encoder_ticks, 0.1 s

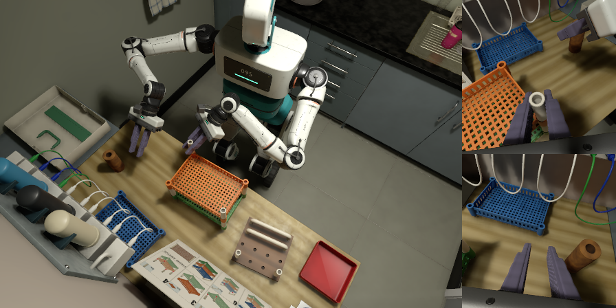R joints 77 58 -71 119 -132 78 62, 574 -261 186, 70 -4 -71, -4 -100 1, 28. L joints 69 12 -62 117 -139 94 51, 474 -79 210, 58 -40 -71, -57 -82 0, 19. Torso joints 347. Base. Camera 862 312 1163, -42 -22 -88, -48 88 1
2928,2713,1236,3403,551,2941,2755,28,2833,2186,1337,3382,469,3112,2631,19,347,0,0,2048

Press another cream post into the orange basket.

2930,2713,1237,3403,553,2942,2754,28,2835,2185,1338,3382,473,3116,2632,40,346,0,0,2048
